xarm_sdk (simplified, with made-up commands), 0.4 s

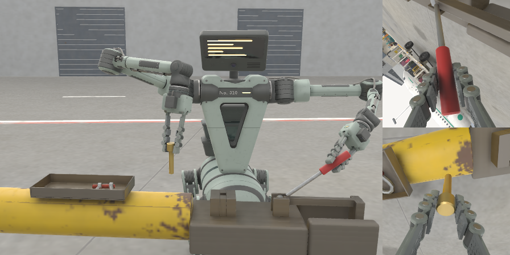R 542 -255 753, 22 -13 -97, 50 86 0, 26. L 586 245 710, 58 -67 -46, 6 61 -79, 23. Camera 1684 -221 1040, -98 2 -19, 2 100 0
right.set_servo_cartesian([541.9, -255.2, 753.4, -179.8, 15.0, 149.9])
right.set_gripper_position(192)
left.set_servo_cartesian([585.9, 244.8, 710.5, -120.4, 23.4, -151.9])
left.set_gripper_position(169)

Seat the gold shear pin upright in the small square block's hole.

right.set_servo_cartesian([548.3, -155.7, 739.0, -180.1, 14.9, 149.9])
right.set_gripper_position(1)
left.set_servo_cartesian([585.8, 248.4, 707.8, -120.6, 23.1, -151.8])
left.set_gripper_position(3)
